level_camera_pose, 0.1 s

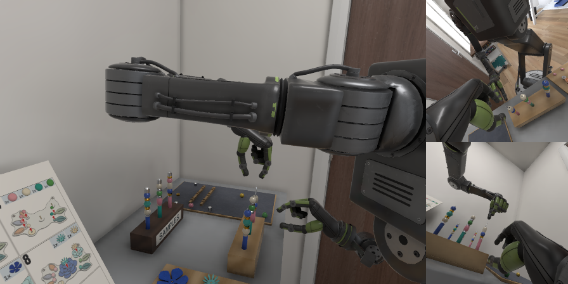R 201 343 648, -94 26 21, -21 -95 23, 15, tips 15 26 125, 15 68 125, 7 43 74, -10 40 66, -22 39 60. L 113 218 648, -1 100 -1, -96 0 29, 14, tips 15 -27 125, 15 -68 126, 6 -43 74, -10 -40 66, -21 -39 59. Base. Camera 404, 1 21 98, 100 -3 0
R550586412406526521479405523015t500500500i500500500m500500500r500500500l500500500 L528555412499600499404500529014t500500500i500500500m500500500r500500500l500500500 B500500500

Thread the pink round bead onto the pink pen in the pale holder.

Ri500501501 L520555419500600499402500518014m500499499r500500499l501500500
